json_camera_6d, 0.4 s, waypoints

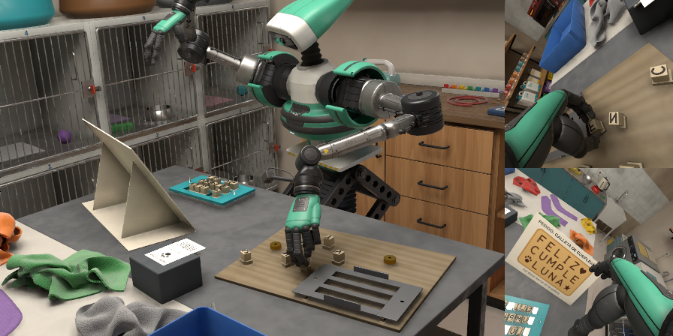R -240 -322 1783, 6 95 32, -83 23 -52, 96, tips 15 -12 123, 21 106 124, 4 106 125, -13 107 122, -28 104 102. L 116 199 1363, 22 94 24, 39 -31 86, 27, tips 15 -26 124, 24 -68 125, 6 -68 125, -10 -40 66, -21 -39 60. Base. Camera 667, -6 -95 -32
{"right": {"position": [-0.240, -0.322, 1.783], "rotation": [0.559, 0.229, -0.797, -0.827, 0.226, -0.515], "gripper": 0.096, "thumb": [0.015, -0.012, 0.123], "index": [0.021, 0.106, 0.124], "middle": [0.004, 0.106, 0.125], "ring": [-0.013, 0.107, 0.122], "little": [-0.028, 0.104, 0.102]}, "left": {"position": [0.116, 0.199, 1.363], "rotation": [-0.892, 0.096, 0.442, 0.394, -0.314, 0.864], "gripper": 0.027, "thumb": [0.015, -0.026, 0.124], "index": [0.024, -0.068, 0.125], "middle": [0.006, -0.068, 0.125], "ring": [-0.010, -0.040, 0.066], "little": [-0.021, -0.039, 0.060]}, "base": [0.000, 0.000, 0.000]}

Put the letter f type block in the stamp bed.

{"right": {"position": [-0.240, -0.322, 1.783], "rotation": [0.559, 0.229, -0.797, -0.827, 0.226, -0.515], "gripper": 0.096, "thumb": [0.015, -0.012, 0.123], "index": [0.021, 0.106, 0.124], "middle": [0.004, 0.106, 0.125], "ring": [-0.013, 0.107, 0.122], "little": [-0.028, 0.104, 0.102]}, "left": {"position": [0.116, 0.205, 1.365], "rotation": [-0.892, 0.095, 0.442, 0.395, -0.313, 0.864], "gripper": 0.002, "thumb": [0.015, -0.032, 0.124], "index": [0.024, -0.060, 0.126], "middle": [0.006, -0.061, 0.125], "ring": [-0.010, -0.040, 0.066], "little": [-0.021, -0.039, 0.060]}, "base": [0.000, 0.000, 0.000]}
